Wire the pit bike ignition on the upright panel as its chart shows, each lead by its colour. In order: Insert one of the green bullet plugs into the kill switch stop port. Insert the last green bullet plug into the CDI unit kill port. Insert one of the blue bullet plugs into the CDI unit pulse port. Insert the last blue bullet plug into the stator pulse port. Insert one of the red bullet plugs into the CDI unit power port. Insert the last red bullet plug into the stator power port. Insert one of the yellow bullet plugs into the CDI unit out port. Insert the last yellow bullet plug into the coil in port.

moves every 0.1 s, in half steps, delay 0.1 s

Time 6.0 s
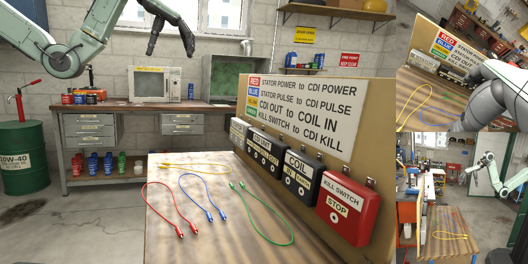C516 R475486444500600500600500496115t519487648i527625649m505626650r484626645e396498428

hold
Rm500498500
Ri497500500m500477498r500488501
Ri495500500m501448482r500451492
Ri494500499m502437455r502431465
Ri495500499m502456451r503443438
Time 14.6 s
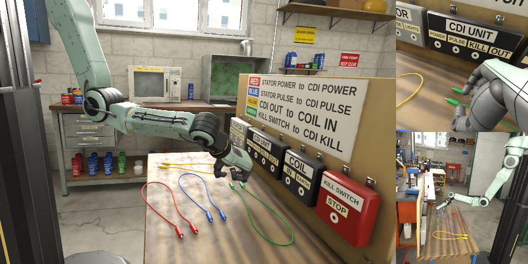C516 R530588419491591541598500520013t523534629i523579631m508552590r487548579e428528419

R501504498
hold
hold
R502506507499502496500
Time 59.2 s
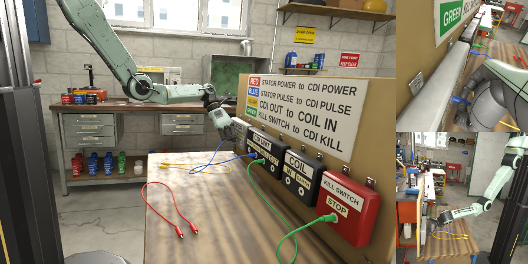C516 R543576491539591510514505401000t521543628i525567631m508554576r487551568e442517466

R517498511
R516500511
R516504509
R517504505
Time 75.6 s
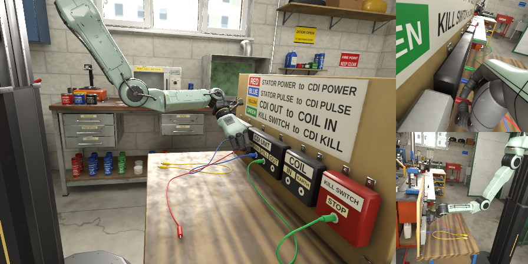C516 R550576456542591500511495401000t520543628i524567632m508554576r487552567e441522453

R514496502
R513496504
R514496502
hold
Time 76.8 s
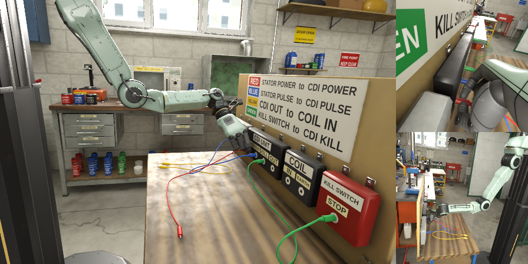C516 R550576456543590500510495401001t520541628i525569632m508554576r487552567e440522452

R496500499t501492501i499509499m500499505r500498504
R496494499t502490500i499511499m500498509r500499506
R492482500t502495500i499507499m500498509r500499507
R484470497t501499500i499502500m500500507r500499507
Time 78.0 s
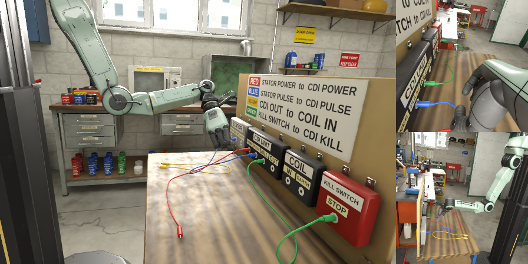C516 R530570434542590489476499403013t522534629i523579630m507552589r487549579e428528444

R444534408502550499500
R446534407502550499500
R444534406502550499500
R444532406502550499500
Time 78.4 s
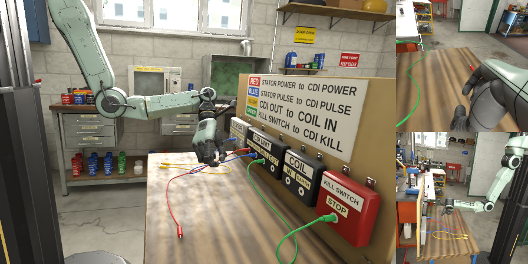C516 R517577413538590477443503418013t522534629i523579630m507552589r487549579e426530439

R444530406502550499500
R444530408502552501500
R444530408502552501500
R446528409500552500500
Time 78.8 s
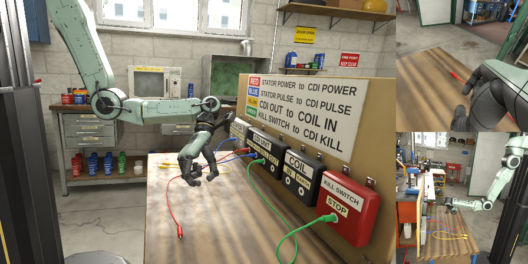C516 R504584392527590466416505446013t522534629i523579630m507552589r487549579e427529433

R447526413500550500500
R454522424502544501500
R466514446502532501500
R481508467499520502500
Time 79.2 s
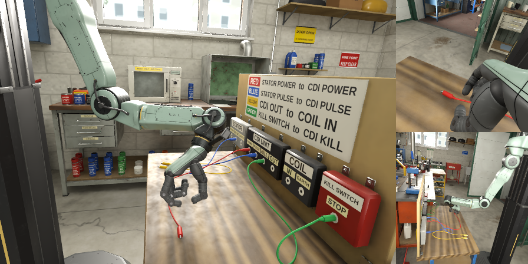C516 R493589375515591460403506476013t522534629i523579630m507552589r487549579e430528426

R491504487
R499500498500502500500
hold
hold
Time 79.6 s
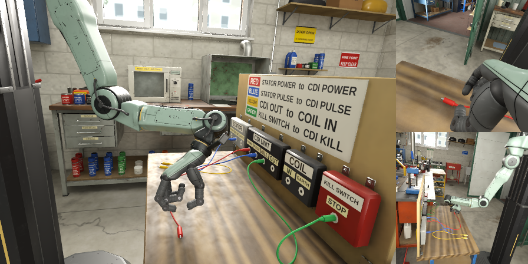C516 R492589374513591460402505480013t522534629i523579630m507552589r487549579e431528425

R498510491499502502500
R497520480499504504500
R496530472498504506500
R495538467500506508500
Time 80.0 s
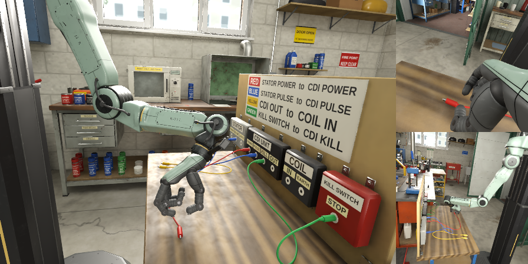C516 R491593370510590459402502483013t522534629i523579630m507552589r487549579e434526424

R499536477
R499530489499502502500
R498522499
R499512502
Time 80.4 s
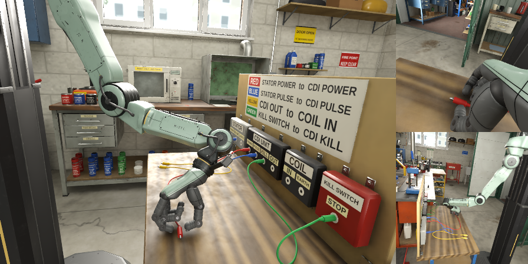C516 R491600366506591458401499485013t522534629i523579630m507552589r487549579e439524421

hold
R500502500
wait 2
Rt499503500i500497500
Rt500504500i501495500
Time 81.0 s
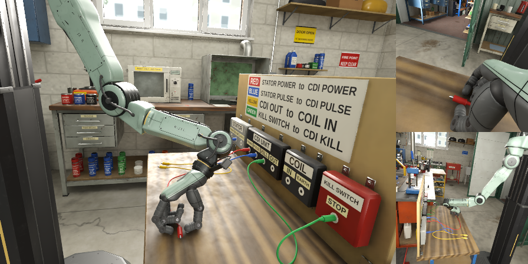C516 R491601367506591458401500485012t523534628i523578630m507552589r487549579e439524421

hold
Ri501495500
Rt499502500i500495500
Ri500495500
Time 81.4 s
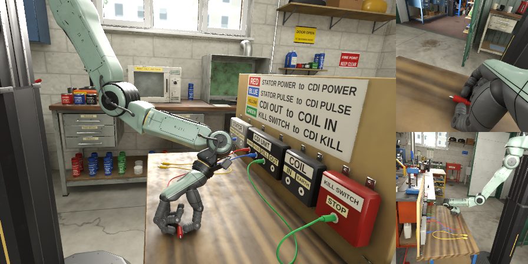C516 R491601367506591458401500485005t523538628i524572631m507552589r487549579e439524421

Rt499502500i500495500
Rt500502500i501495500
Rt500503501i501495500
Rt500501500i500498499
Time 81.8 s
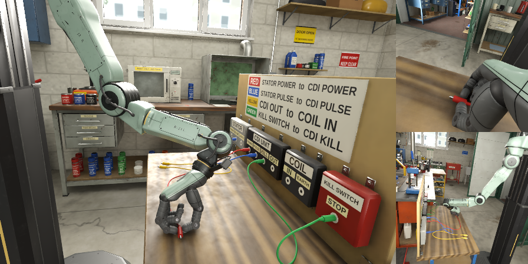C516 R491601367506591458401500485001t523540628i525567631m507552589r487549579e439524421

Rt500505497i500495496m501500497r500500497
Rt501509495i502492494m501500496r500500496
Rt501510496i502491495m500500496
Rt500507498i501493497m500500496r500500497
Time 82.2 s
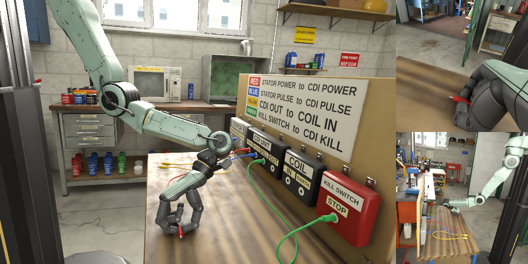C516 R491601367506591458401500485000t523541627i525567630m508552585r487549576e439524421

Rt500504500i500496499m500500496r500500497
Rm500500496r500500497
Rt501504499i501495498m500500496r500501497
R500498500t501506497i501493496m500500496r500501497
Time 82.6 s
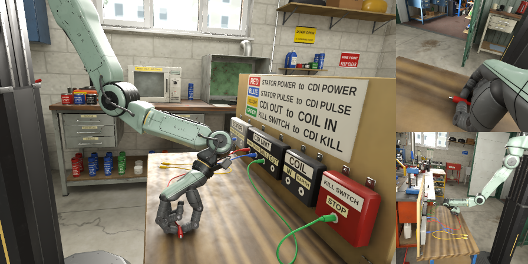C516 R491601367506591458401500485000t522541628i525567631m508552580r487549572e439524421

R500494500t501507497i502492496r500501497
R501482502500498500500t501504498i501496498m500501497r500501497
R503468509500496500500
R507464531499488498500m500501499r499501498
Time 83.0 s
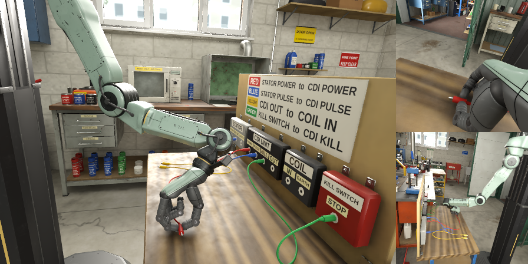C516 R491597367507591458401500483000t523541628i525567631m508553576r487550568e437525422

R514466558497478497500i501495497r499501499
R521470583497468497500t501506498i501494497
R527476600497460495500t501507497i501493496
R528480609499458496500t501508497i501492496
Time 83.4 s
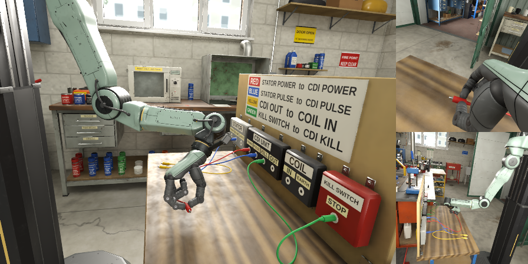C516 R496590384519589460408502461000t523541628i525567631m508554576r486551567e428529431

R529480611499458496500t501509496i501491495
R529480611499458496500t501510495
R528480610501460498500i502491495
R529480611501462498500t501511495i502489494
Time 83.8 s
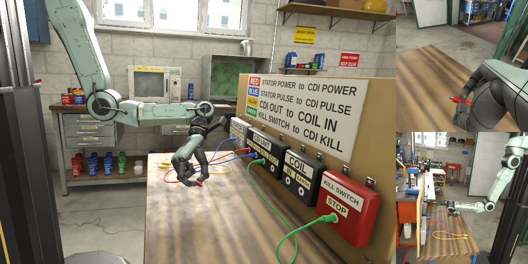C516 R503585409533589467424504435000t522542628i525566630m508554576r486551567e421531437

R529480611501462498500i502489495
R529480611502462501500
R529480611501462502500
R531480612499462502500
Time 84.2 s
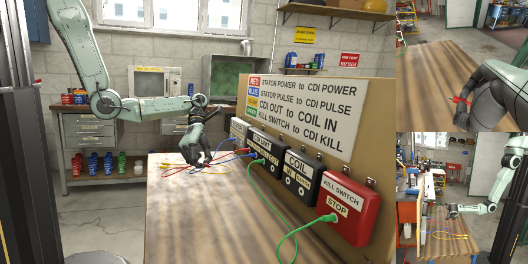C516 R510581434540589477445503416000t522541628i525566631m508554576r486551567e420531443

R531480612499464502500
R531482614499466502500
R529486611499466502500
R531488612499464504500
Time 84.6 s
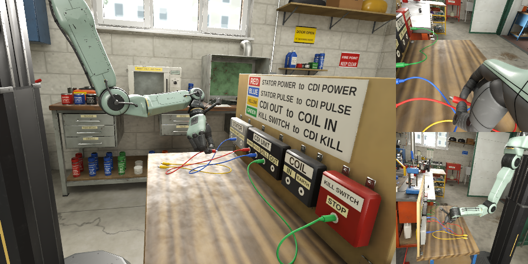C516 R517577459544589487469501405000t522541628i525566631m508554576r486551567e424528452

R533488612499466504500
R533492612499466504500
R534496610498466501500
R535500606498468501500
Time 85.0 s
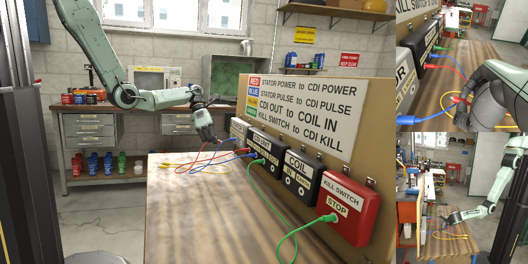C516 R524575484544590496494498400000t522541628i525566631m508554576r486551567e431523463

R534504602497470503500
R529504586498474501500
R520504560498482499500
R511504533500490500500
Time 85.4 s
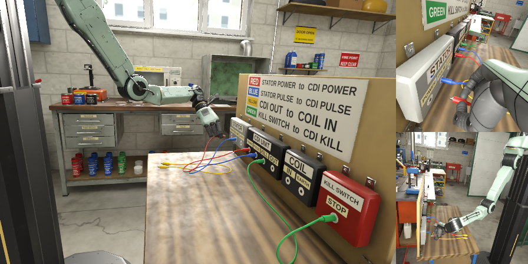C516 R530576503543590500513494401000t522541628i525566631m508554576r486551567e436517473

hold
R500500500500498500500t502510496i502491495
Rt502506498i501494497m500501499
Rt502505498i501496498
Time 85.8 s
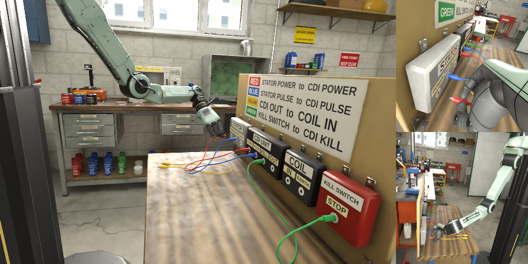C516 R530576504543590501515494401000t522541629i525566631m508554576r486551567e437516474

R504500499502500501500
R513498500502502501500i501495497
R521498500499504502500
R527498502499504502500
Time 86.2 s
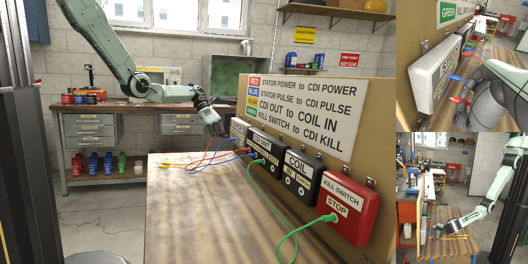C516 R533576504542591501514495401000t523541629i525566631m508555575r486551567e439514475

R524498503
R518498503
R510500501
R508498502
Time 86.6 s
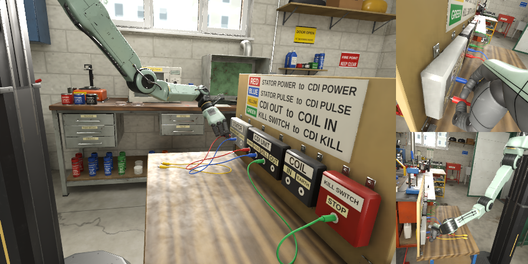C516 R537576505542591501513495401000t523541629i525566631m508555575r486551567e443511477

hold
R504500499t501506497m500500501
Rt501507497i501494497
R502500501t501509496i501493496
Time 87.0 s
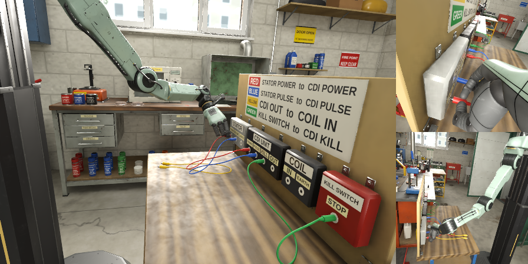C516 R538576505542591501513495401000t522541628i525566631m508555576r486551567e444511478

Rt502510496i502492495
R504500501t503517492i503485491m500499501r501500501
R506500502t504524486i505478485
R510500503t504528483i505475482
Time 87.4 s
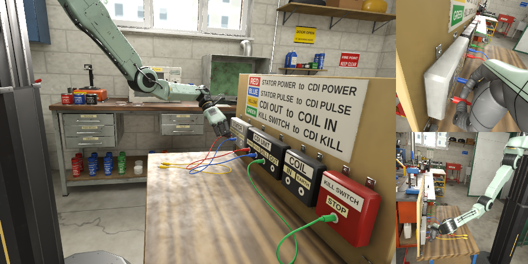C516 R538576505542591501513495401000t522542629i525566631m508554577r487551568e444510478

R515498505t505529482i506474480
R520498504m500500499r499500499
R518500503
R515498505t505528482i507473479
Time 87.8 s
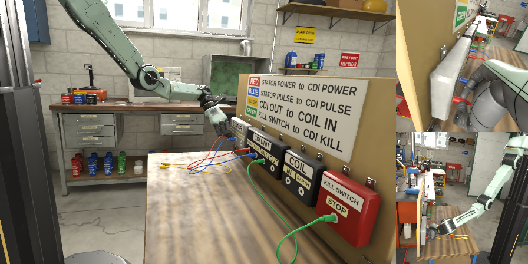C516 R539576506542591501513495401000t522543629i525567631m508554576r486551567e446508479

R519494506
R519494508
R517496511
R516500511
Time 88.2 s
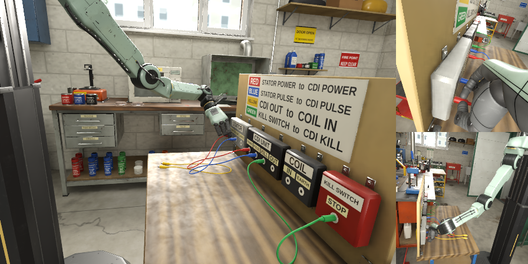C516 R540576506541591500512495401000t520543628i524567632m508554576r486551567e447507480

R517504507
R516502503
R517500499501500498500
R518498497
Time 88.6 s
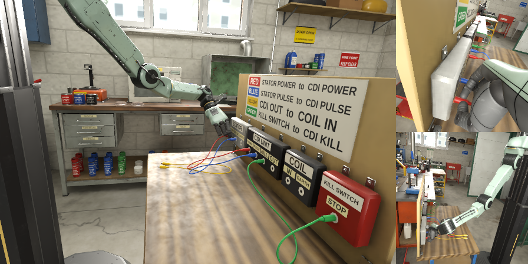C516 R540576506542591500512495401000t520543628i524567631m508554576r486551567e447507480

R516496501501500498500
R516496503
R516496501502500499500
hold
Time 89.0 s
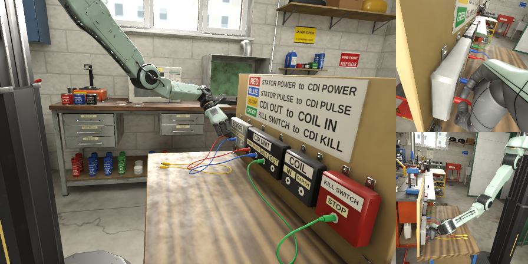C516 R540576506543590501512495401000t520543628i524567632m508554576r486551567e446508480

R516496501501500498500
hold
hold
R514496502t503515492i503485491
R510498501t500501500i500499500
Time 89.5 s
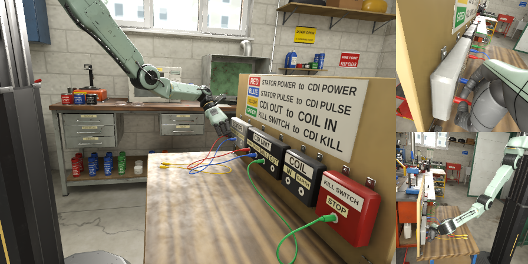C516 R540576506543590501512495401000t520543628i525567632m508554576r486551567e446508480

R506498500t500499500i499500500
R501500498t501499500i499501500
R494504498499500502500t501499500i500501500
R494502498t501499500i500502500
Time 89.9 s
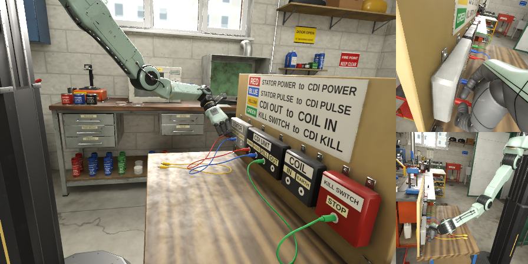C516 R540576506543590501512495401001t520541629i524568632m508554576r486551567e446509479

R494500498t500495500i499506500m500500501r500500501
R494496498t502491501i499510498m500499506r500498506
R490484497t502491501i499510499m500500507r501497508
R487470496t502496500i500505500m500500507r501498508
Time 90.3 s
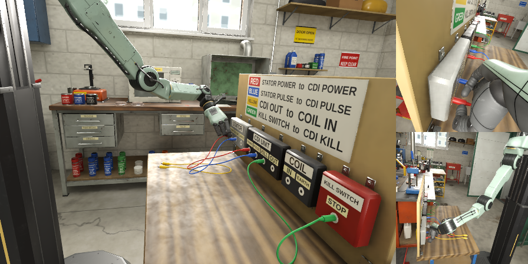C516 R538574506543590501512495401014t521533629i523578631m508553581r486549573e444510478

R475458493500498500500t501501499i500501500m500500507r500499506
R465456490500494500500m500499506r500500504
R463468485500484500500
R463484478500474500500
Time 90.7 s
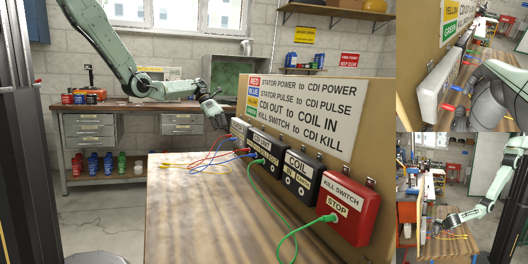C516 R532566504543590504518495402013t522533628i523579631m508552589r487548579e436518472

R462496474500466500500
R463506470500456500500
R464514466500450500500m500500501
R465518463502444499500
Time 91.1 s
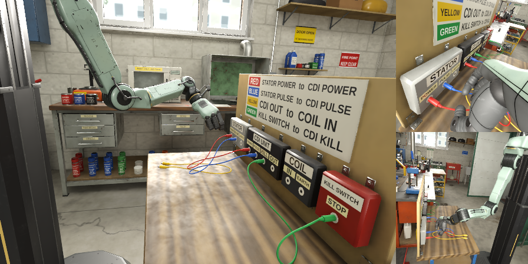C516 R523566498538591517548496412013t522534628i523579631m508552589r487548579e420529456

R464520460502440499500
R461520461502438501500
R463518464500444500500
R468516467501450498500
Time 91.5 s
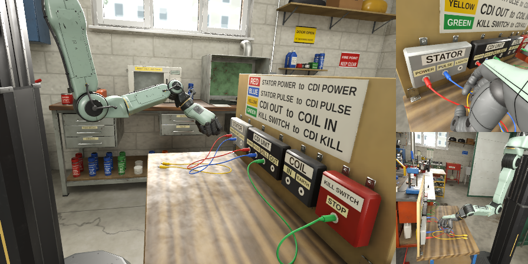C516 R515570490526591533582497442013t522534628i523579631m508552590r487548579e402534438

R471516472502452501500
R473516473502456501500
R474514474500458500500
R476512476500460500500
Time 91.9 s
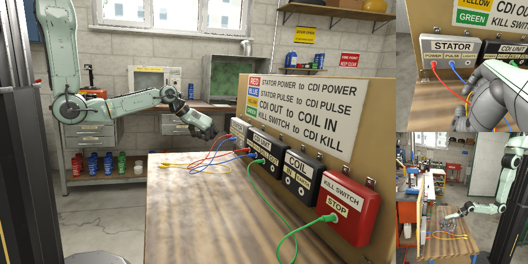C516 R508574485513591540596497474013t522534628i523579631m508552590r487548579e392534432

R476512476500460500500
R476514476500460500500
R476514476500460500500
R475514478499460502500
